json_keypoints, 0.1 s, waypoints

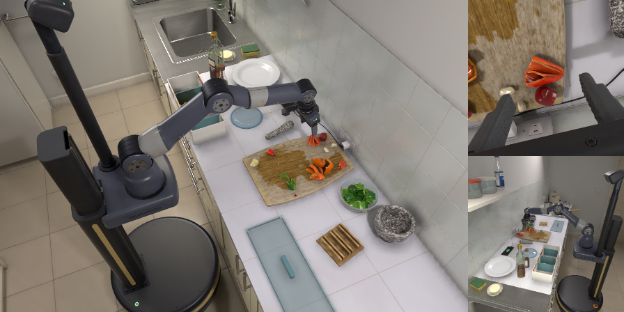R 759 -34 123, 23 4 -97, -9 100 2, 72. Base. Camera 118 -925 1226, 21 60 -77, 93 -37 -4
{"arm": {"points": [731.4, -38.4, 239.7, 762.7, -79.5, 122.0, 754.5, 12.4, 123.9]}, "base": [0.0, 0.0, 0.000]}

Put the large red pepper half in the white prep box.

{"arm": {"points": [732.9, -48.2, 235.3, 772.0, -81.5, 118.1, 749.7, 4.0, 119.7]}, "base": [0.0, 0.4, 0.000]}
